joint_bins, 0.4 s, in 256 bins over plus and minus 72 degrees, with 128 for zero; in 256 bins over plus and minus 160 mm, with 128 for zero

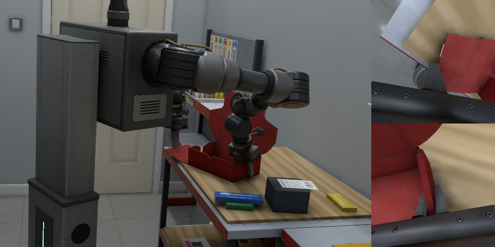R joints 83 22 -111 103 -62 -38 -14, 557 -151 36, 45 1 -89, 2 -100 0, 9. L joints 93 30 -124 94 -51 3 -25, 535 232 40, 2 -12 -99, 1 -99 12, 0. Torso joints 799. Base. Camera -795 -1184 599, 68 70 -23, 73 -68 8

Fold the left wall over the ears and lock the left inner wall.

128 128 128 128 129 128 127 14 121 146 137 134 149 134 118 1 128 128 128 128
